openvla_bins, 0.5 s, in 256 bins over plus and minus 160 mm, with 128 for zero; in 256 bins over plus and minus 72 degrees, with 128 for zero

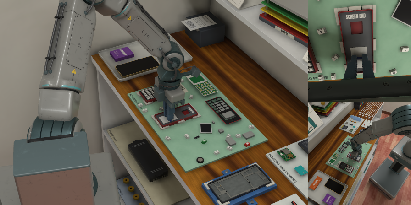R 46 38 1627, 0 77 64, 46 56 -68, 10. Base. Camera 1094, 0 -77 -64

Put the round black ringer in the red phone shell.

130 122 116 128 129 129 68 128 128 128
